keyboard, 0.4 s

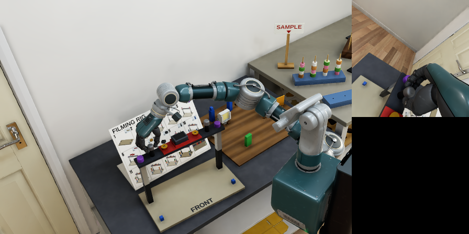R -206 1010 1049, -1 100 1, -88 -1 -47, 20, tips 14 29 124, 24 64 125, 4 64 125, -10 43 56, -22 42 51. Base. Camera 2085, -7 64 77, 99 11 0

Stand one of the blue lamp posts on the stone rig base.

> d7 r32 w7 e2 z12 thumb 0 -3 0 index 0 3 0 middle 1 4 0 ring 0 -2 6 little 0 -2 6
